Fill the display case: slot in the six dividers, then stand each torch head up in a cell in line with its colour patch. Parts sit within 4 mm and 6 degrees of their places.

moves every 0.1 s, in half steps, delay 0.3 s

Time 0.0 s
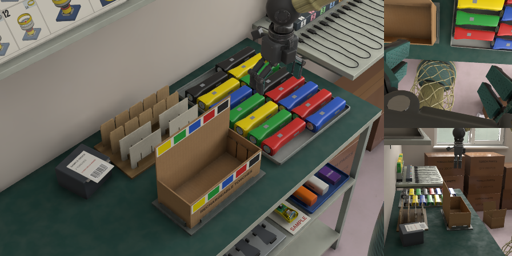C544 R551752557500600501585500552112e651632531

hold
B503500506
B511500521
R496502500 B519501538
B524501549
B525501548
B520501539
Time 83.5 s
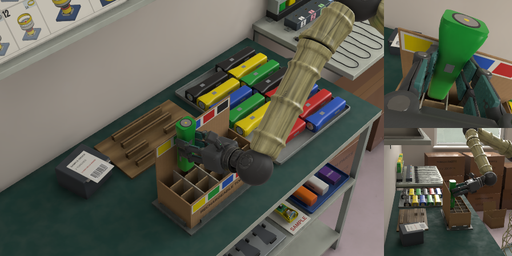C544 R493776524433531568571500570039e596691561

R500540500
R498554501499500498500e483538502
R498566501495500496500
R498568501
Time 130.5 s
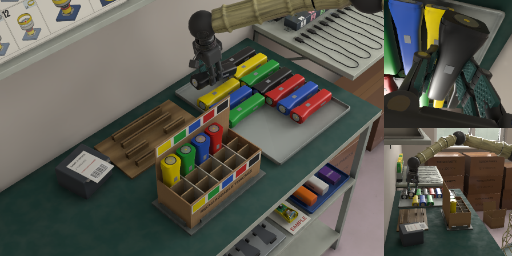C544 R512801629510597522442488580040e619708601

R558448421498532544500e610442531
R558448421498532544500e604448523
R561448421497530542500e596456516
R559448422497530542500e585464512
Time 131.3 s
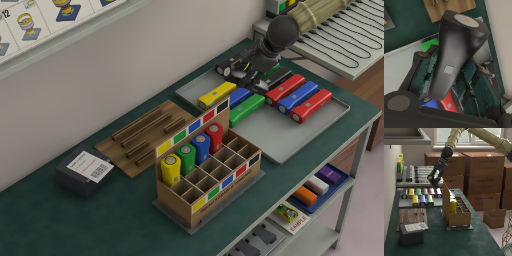C544 R537780598459587527498469595040e665681616

R497482429500532543500e457508491
R478490430498532544500
R458500432498532544500
R442510431501532545500
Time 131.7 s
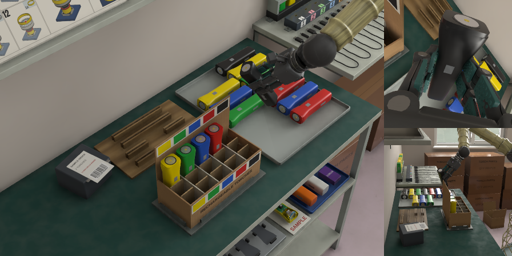C544 R545771582440570538529474592040e671680617

R428518434501530545500
R425522437500528543500
R441518451499522532500
R463512467499514521500
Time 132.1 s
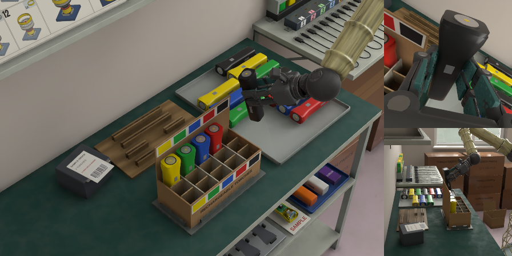C544 R537771567431549553556490582040e650682610

R483504484501506511500
R495500496500502504500
hold
hold
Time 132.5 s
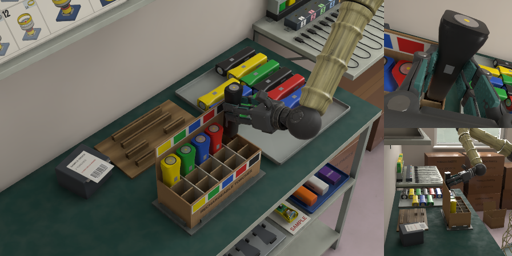C544 R525775556431533565570506572040e626688597

R499504503e500508504
R496512505e496514505
R496528505501500502500
R499540503
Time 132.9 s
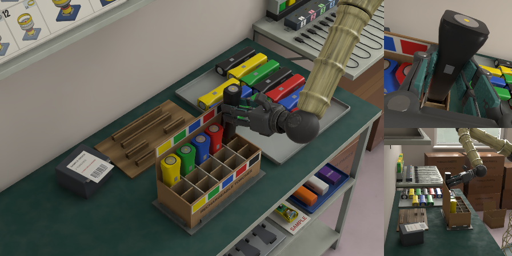C544 R524775556431532565570507571040e624689596

R500554500499500498500
R497560499497500495500
R494562496503500492500
R493554490508500489500
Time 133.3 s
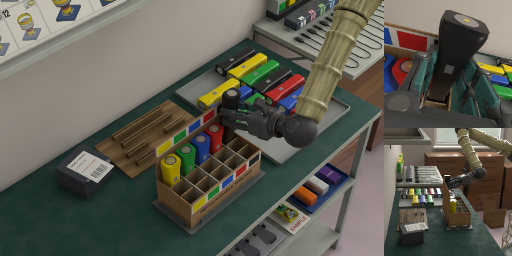C544 R523781556431531565570507571040e622693597

R495532491507500492500
hold
hold
hold
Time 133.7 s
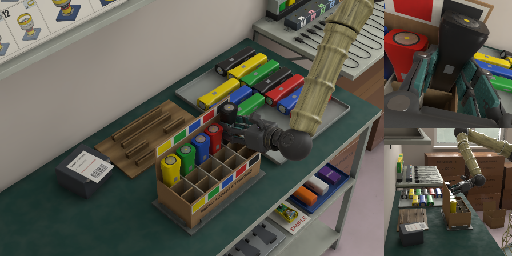C544 R522793556433533566570502571040e615698593

R499500498
hold
R499500498
hold
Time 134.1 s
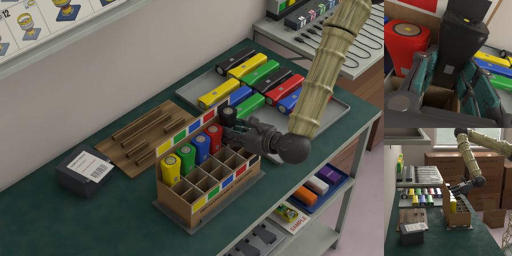C544 R522795556433534566570500571040e614699592

hold
hold
R500500500500500500510
R500500500500500500505e503506505
hold
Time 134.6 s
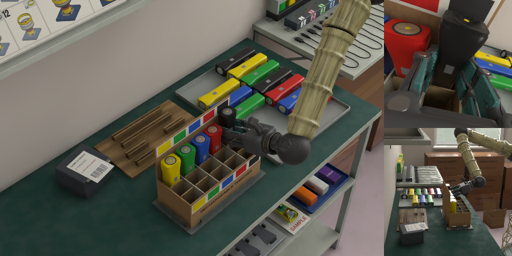C544 R522795555433533566570500571040e614699592

hold
R501498497500500500505
hold
hold
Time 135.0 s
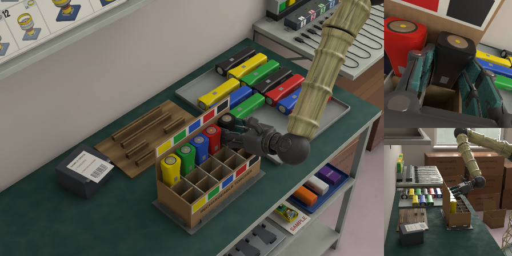C544 R522795555433534566570500571049e614700593

hold
hold
hold
hold
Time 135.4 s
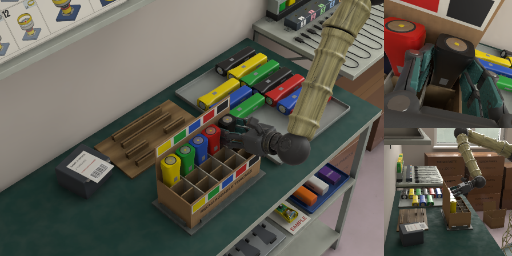C544 R522795555433534566570500571054e614699593

hold
R501498502
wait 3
R505486497
R511468495
R515454490
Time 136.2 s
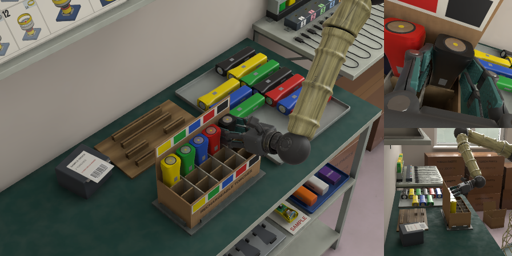C544 R522795556433534566570500571054e615699593

R516446487
R516442483
R519440484502500499500
R532446492501496493500e540466516
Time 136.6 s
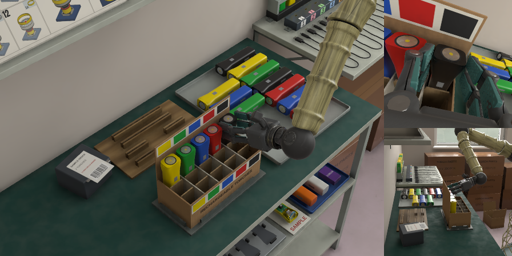C544 R524788554433534566570500571054e617695593

R544458502500490487500
R542470516500482473500
R533482526500474462500
R523488527498470456500
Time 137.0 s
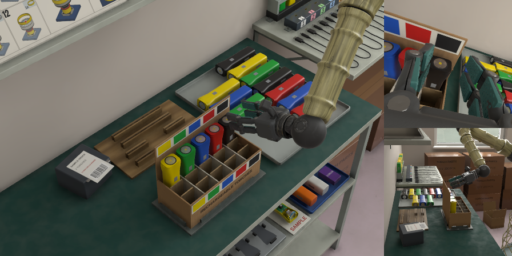C544 R530776552433536565569498573054e623687595

R516492526498470456500
R510494529499468455500
R509500531499468454500e560484521
R508506537499470454500e549490517
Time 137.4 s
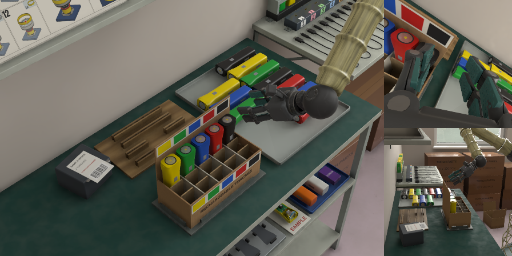C544 R537772557434555552550481584054e641680603

R506514542498470456490e536494513
R501520546498468456500e521500510
R499526550499468455500e506506508
R495532556499468455500e492516506
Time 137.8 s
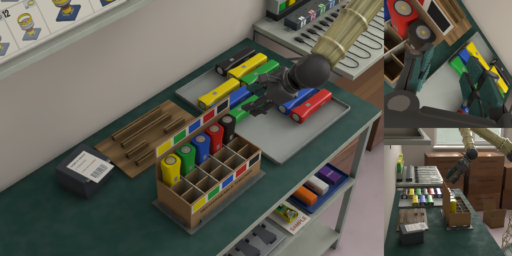C544 R538773565446575538521469593054e654676608

R494540562499468455500e478524505
R494544564499470455500e469532505
R493542564499470455500e460534500
R493542564499468455500e451536496
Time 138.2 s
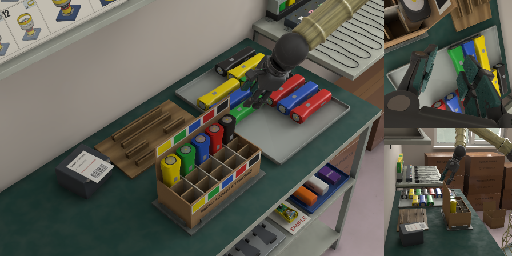C544 R538779577466590526488468594044e656677610

R493542564501468454500e444536491
R494544564501468454500e437540487
R494546562500468457500
R493558560500470460500
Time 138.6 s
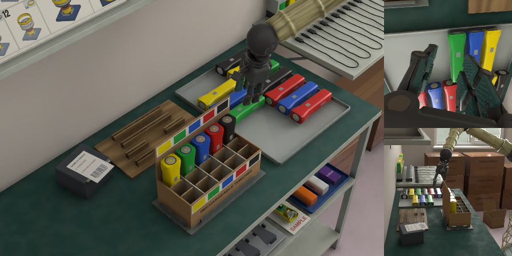C544 R536789591493598521458478588044e648684610

R493566553501474463500
R496560531502484477500
R499546512503492492500e476530497
R504522503
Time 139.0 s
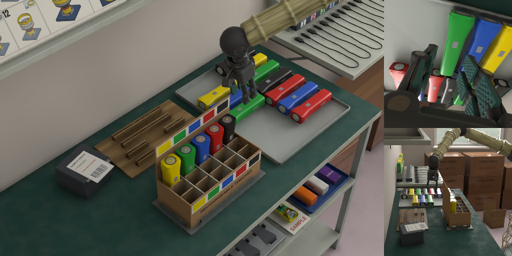C544 R535800604520596522435496576044e634694606

hold
hold
R499500498
R499502498
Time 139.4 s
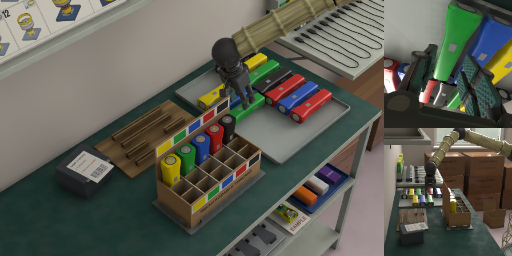C544 R535808608525594524431500572044e627700605

R500514500
R500528500
R500542500
R500546500
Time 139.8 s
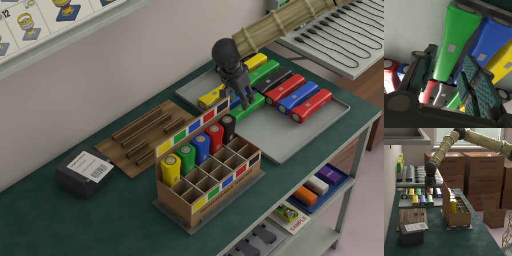C544 R534809607525594524431500572044e627700604

R502542499500502500500e487526500
R501532497e492522502
R499516498500500500500
hold
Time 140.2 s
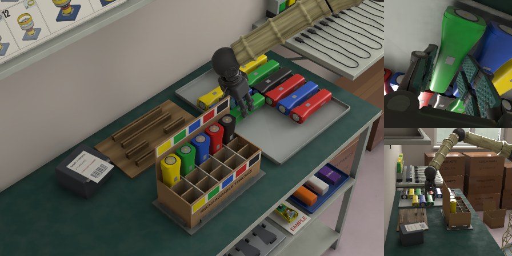C544 R534818608525594524431500572044e624704604

hold
R502500499500500500488
hold
hold
